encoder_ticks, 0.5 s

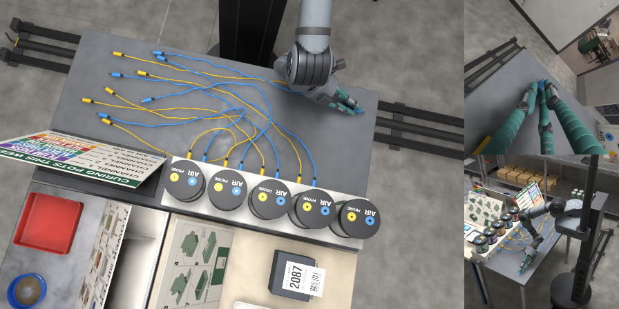R joints -55 45 112 102 -35 -87 81, 321 408 23, 8 86 -51, 5 50 86, 18. Torso joints 950. Base. Camera 773 46 1058, -20 -1 -98, -19 98 3
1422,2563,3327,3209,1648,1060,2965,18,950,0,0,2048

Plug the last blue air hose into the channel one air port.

1329,2651,3234,3361,1786,952,3003,0,950,0,0,2048
